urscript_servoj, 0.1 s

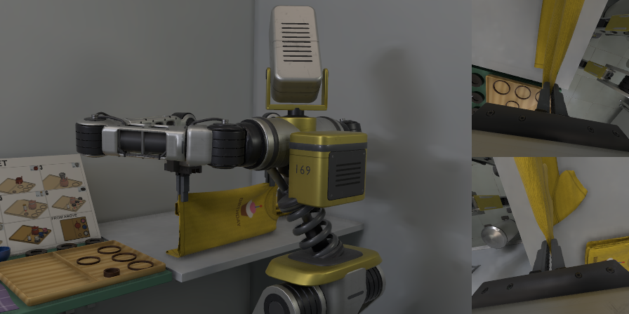R joints 75 59 -64 122 90 -105 -34, 365 -234 176, 0 0 -100, 100 9 0, 6. L joints 93 48 -85 129 97 -95 -3, 326 149 175, -1 0 -100, -100 -9 1, 5. Torso joints 372. Base. Camera -767 875 432, 76 -64 -11, -64 -77 1
servoj([1.3012, 1.0281, -1.1127, 2.1319, 1.5741, -1.8386, -0.5894]) # right
rq_move(241) # right
servoj([1.6256, 0.8330, -1.4799, 2.2477, 1.6876, -1.6526, -0.0545]) # left
rq_move(244) # left
set_torso([0.372])
set_base([0.000, 0.000, 0.0000])

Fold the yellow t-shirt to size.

servoj([1.3151, 1.0207, -1.1490, 2.1088, 1.5694, -1.8187, -0.6010]) # right
rq_move(240) # right
servoj([1.6106, 0.8347, -1.4871, 2.2274, 1.6782, -1.6418, -0.0773]) # left
rq_move(255) # left
set_base([0.000, 0.000, -0.0001])
